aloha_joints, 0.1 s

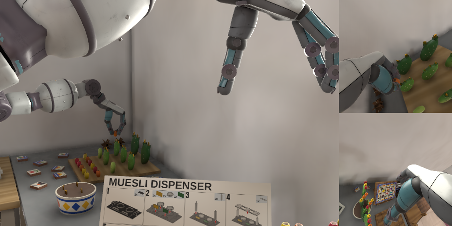R joints 71 69 -32 92 47 -91 42, 697 -651 560, 8 -6 -99, 80 -59 10, 119, tips 21 -14 152, 30 130 154, 6 130 155. L joints 40 44 -2 62 47 -61 -16, 749 698 144, 0 3 -100, -100 -8 0, 8, tips 21 -41 153, 35 -70 156, 9 -70 154. Torso joints 558. Camera 363 -1115 629, 34 92 -21, 94 -35 1
[0.699, 0.775, -0.042, 1.074, 0.817, -1.071, -0.275, 0.07, 0.021, -0.041, 0.153, 0.035, -0.070, 0.156, 0.009, -0.070, 0.154, 1.233, 1.197, -0.552, 1.602, 0.820, -1.590, 0.734, 1.00, 0.021, -0.014, 0.152, 0.030, 0.130, 0.154, 0.006, 0.130, 0.155, 0.558]

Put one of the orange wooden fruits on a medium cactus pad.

[0.703, 0.770, -0.047, 1.056, 0.818, -1.057, -0.294, 0.00, 0.023, -0.049, 0.152, 0.033, -0.065, 0.154, 0.009, -0.068, 0.154, 1.233, 1.196, -0.552, 1.601, 0.819, -1.590, 0.734, 1.00, 0.021, -0.014, 0.152, 0.030, 0.130, 0.154, 0.006, 0.130, 0.155, 0.558]
